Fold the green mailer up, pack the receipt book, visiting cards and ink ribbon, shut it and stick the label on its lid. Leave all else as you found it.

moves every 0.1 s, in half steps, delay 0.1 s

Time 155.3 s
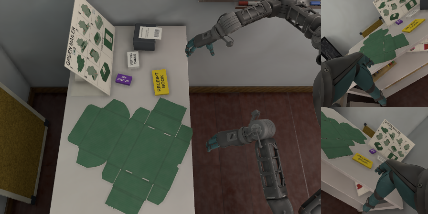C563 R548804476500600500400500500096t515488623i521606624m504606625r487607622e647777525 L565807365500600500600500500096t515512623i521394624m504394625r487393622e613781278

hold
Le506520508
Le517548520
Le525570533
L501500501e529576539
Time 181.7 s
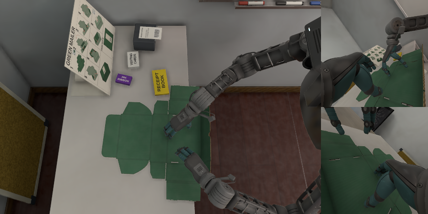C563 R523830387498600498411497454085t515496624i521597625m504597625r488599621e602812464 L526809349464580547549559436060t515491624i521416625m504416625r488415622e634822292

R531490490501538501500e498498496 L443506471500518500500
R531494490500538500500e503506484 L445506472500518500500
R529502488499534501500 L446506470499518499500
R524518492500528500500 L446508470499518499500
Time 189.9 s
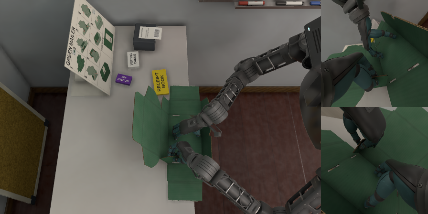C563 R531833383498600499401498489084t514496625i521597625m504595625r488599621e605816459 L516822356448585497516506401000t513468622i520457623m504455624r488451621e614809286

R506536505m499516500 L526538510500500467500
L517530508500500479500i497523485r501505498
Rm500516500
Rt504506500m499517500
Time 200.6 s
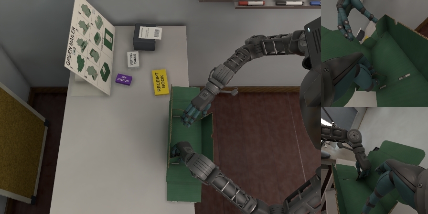C563 R540807394474586456432451445096t515484621i521606624m504606625r488607621e620813493 L520828358462592497516504401000t515468622i521456623m504457623r488457619e612808289

R533532583479528484500t500503502
R533534583478528486500
R532534585478528486500
R533534583479528487500t500499500
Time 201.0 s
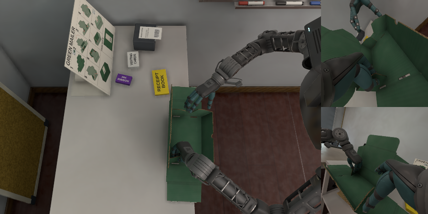C563 R545812410473582449419452467096t515489623i521606624m504606625r488607621e637815502 L520828358462592497516504401000t515468622i521456623m504457623r488457619e612808289

R533534583481528486500
R533534583481528486500
R530534583479528484500
R533534583478528486500
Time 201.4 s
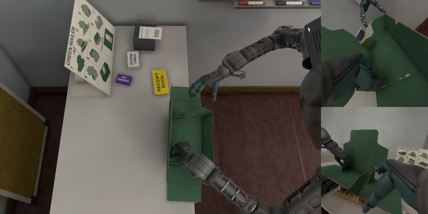C563 R551819426470577443410458490096t515487623i521606624m504606625r488607621e658813507 L520828358462592497516504401000t515468622i521456623m504457623r488457619e612808289

R533532583478530486500
R533534583481530486500
R530536578481526486500
R527538569481524488500
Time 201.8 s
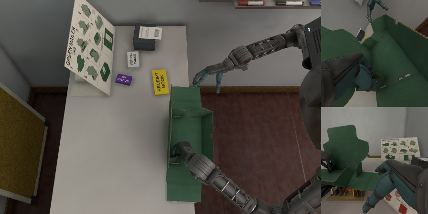C563 R557825443466571438407468515096t515488623i521606624m504606625r488607621e676810507 L520828358462592497516504401000t515468622i521456623m504457623r488457619e612808289

R520548553481518491500
R515562535481512494500
R508572515481506497500
R503574503483502498500
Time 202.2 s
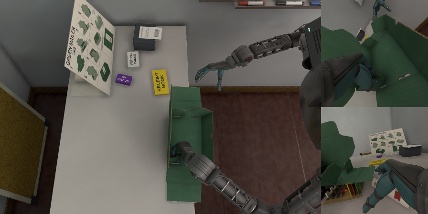C563 R560835452463564433407476529096t515488623i521606624m504606625r488607621e686807506 L520828358462592497516504401000t515468622i521456623m504457623r488457619e612808289

R499562483487500499500
R501540466492500500500
R500504457
R502472462
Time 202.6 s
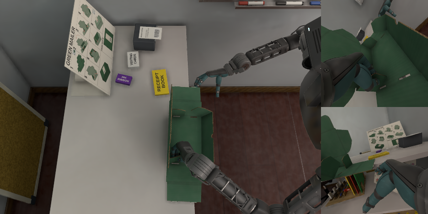C563 R559845448462558428407478531096t515488623i521606624m504606625r488607621e684808505 L520828358462592497517504401000t515467622i521456623m504457623r488457619e612808289

R499446475506502500500
R499434483510502501500
R497430479514504502500
R497434470517504502500
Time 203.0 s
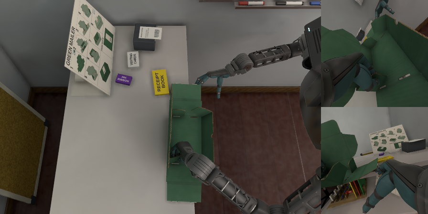C563 R558835443461561431408477531096t515488623i521606624m504606625r488607621e687815496 L520828358462592497517504401000t515467622i521456623m504457623r488457619e612808289

R493442456519506503500
R493450448519508503500
R491458441520510505500
R491464435520512507500i501500500
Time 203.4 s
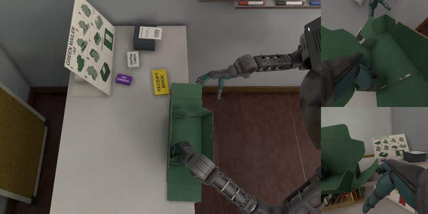C563 R557823434456568441410471533096t515488623i521606624m504606625r488607621e684824482 L520828358462592497517504401000t515467622i521456623m504457623r488457619e612808289

R490474430519512509500e473530417
R490484427517512508500e470522441
R488496430515512508500e469514459
R486504434512514511500e475510465
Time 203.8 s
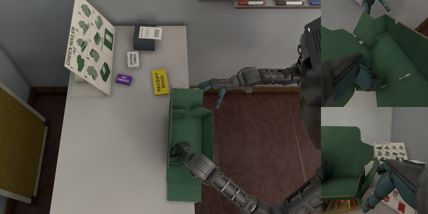C563 R554819421448572454415462537096t515488623i521606624m504606625r488607621e679831465 L520828358462592497517504401000t515467622i521456623m504457623r488457619e611808289

R493506454508510509500e486506477
R500504479504504504500i501499500e494504492
hold
hold
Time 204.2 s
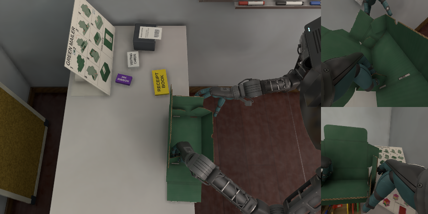C563 R552819413442571461420456540096t515488623i521606624m504606625r488607621e676832459 L520828358462592497517504401000t515467622i521456623m504457623r488457619e612808289

R503504500i502501500
hold
hold
R486502501503498500500e470504522
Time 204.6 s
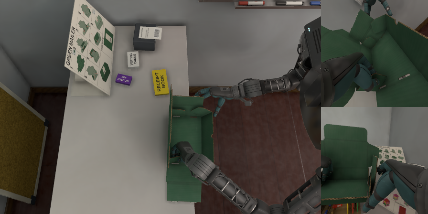C563 R552819413442571461419456540096t515488623i521606624m504606625r488607621e675832460 L520828358462592497517504401000t515467622i521456623m504457623r488457619e612808289

R466502502503496500500i501500500e440506540
R452500503e425506548
R455500503501496499500e431502535
R463498496507492498500e442500523
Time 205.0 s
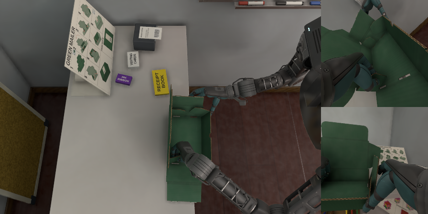C563 R544819414442572461419456538096t515487623i521605624m504606625r488607621e666833465 L520828358462592497517504401000t515467622i521456623m504457623r488457619e612808289

R472494489511488499500e447498517
R481490483517484499500t500502501
R490488475521480497500i501502499
R494490471527480497500t501503501
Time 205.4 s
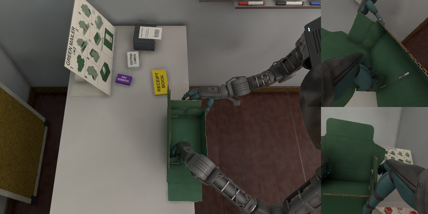C563 R539818412446576463416454527096t514486622i520605625m504606625r488607621e655833470 L520828358462592497517504401000t515468622i521456623m504457623r488457619e612808289

R497496465529480494500
R496502462531480493500i504503499
R499506459532478491500i505503499
R499514456533478490500t502502501
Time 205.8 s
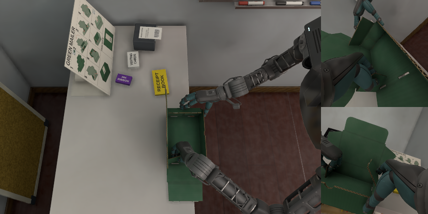C563 R538817407453584472412453508096t514487623i518606624m504606625r488607621e644831472 L519828358462592497517504402000t515468622i521456624m505457623r488458619e612808289

R499518456533480487500i505501500
R499520462530482481500i505501500
R498518469527482479500
R499520480524484473500i502500500 L507530501
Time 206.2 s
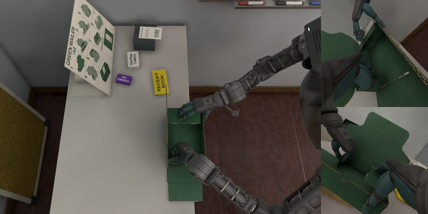C563 R537820399464592486408462487096t516488623i524607624m503609625r488607621e632829470 L519828358462592497517504401000t515467622i521456623m504457623r488457619e612808289

R499520489521486470500i498499500e443478486
R502522504517488466500i497499500m502496501
R502524518511490467500t500501500
R504526528507490474500r500498501
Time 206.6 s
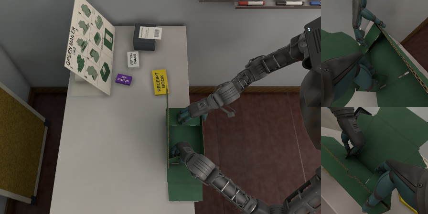C563 R537823398482598496405482475096t517488623i522606624m504607625r488609621e621825468 L519828358462592497517504401000t515467622i521456624m504457623r488457619e612808289

R507526531503490484500t498501500m499500500r499497501
R512522532501482493500m499501500
R515518532500474494500r498495502
R513512530501468496500r498494502
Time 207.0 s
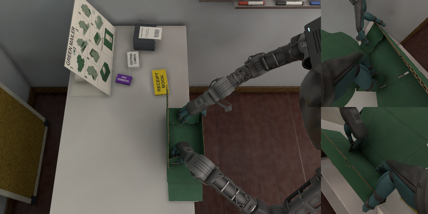C563 R538826403490599497407490465096t516489623i522606624m504606625r489611620e620823471 L519828357462592497517504401000t515467622i521456623m504457623r488457619e612808289

R510510528500464497500t499501500r498493503
R506510527501464501500r498492503
R501510525502464504500t499501500r498491503
R499510526502466507500t500499500
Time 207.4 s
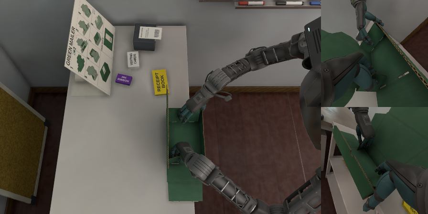C563 R538827408490599495419489443096t515490623i522606624m504606625r487609621e621821480 L519828358462592497517504401000t515467622i521456624m504457623r488457619e612808289

R497510524502468507500t500498500r499492502
R500510518502480504500
hold
hold
